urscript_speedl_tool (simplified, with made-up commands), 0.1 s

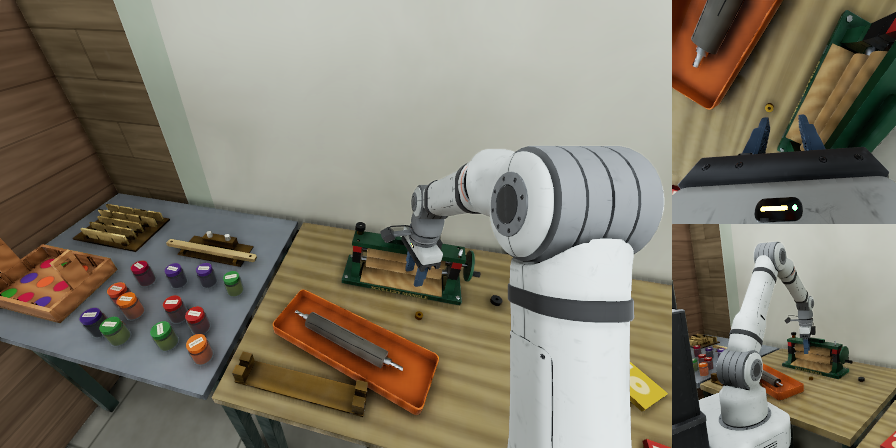R 198 590 523, 0 100 0, -23 0 97, 41. Camera 728, 0 63 78, 100 0 0

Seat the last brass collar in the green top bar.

speedl(in_tool([-0.061, -0.077, 0.199, 0.06, 0.03, 1.13]), a=5)
rq_move(159)
